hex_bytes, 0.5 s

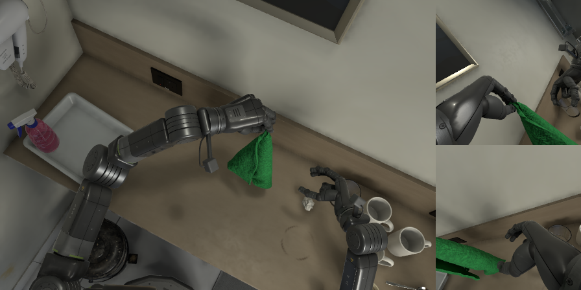R 317 1012 330, -75 50 43, 59 21 78, 54, tips 15 12 124, 24 81 125, 6 81 125, -10 40 66, -21 39 60. L 171 842 410, 59 79 18, -75 61 -24, 0, tips 16 -37 126, 26 -50 126, 8 -52 127, -10 -42 56, -22 -42 51. Camera 1258, 6 92 39, 100 -6 0

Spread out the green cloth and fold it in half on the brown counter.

8008008008008008006FA800800800800800800800800800800800800800800800800800800800800800FFF800800800800800800800800800800800800800800800
